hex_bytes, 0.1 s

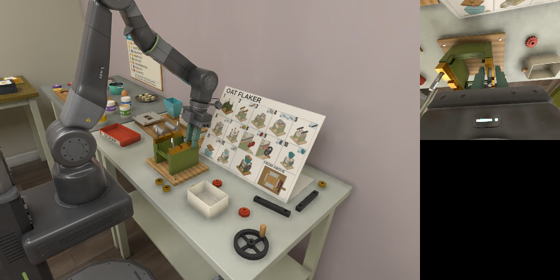R -57 454 839, -20 97 -17, 65 0 -76, 24. Base. Camera 1431, 1 47 88, 100 -2 0

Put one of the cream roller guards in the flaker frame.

7F38027D4800800800B86800800800
